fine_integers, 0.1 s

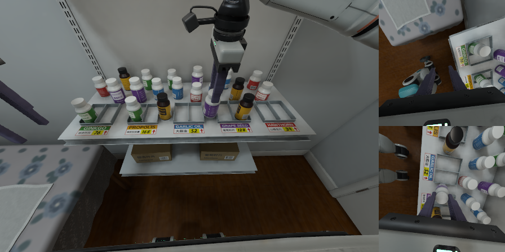R 501 -106 112, 14 0 -99, 99 -2 14, 39. L 359 352 131, -3 -12 -99, 98 -21 0, 44. Base. Head -3 48. Camera 150 -4 351, 67 -4 -74, -6 -100 0
50123,-10638,11187,21765,21255,1491,3856,35853,35238,13124,23836,19245,-1432,4390,0,0,0,-562,8383

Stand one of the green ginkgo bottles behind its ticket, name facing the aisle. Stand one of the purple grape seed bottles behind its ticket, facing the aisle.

51193,-10897,12495,22247,21531,779,2792,35736,35227,13168,23828,19236,-1423,4390,14,-3,-1,-578,8373
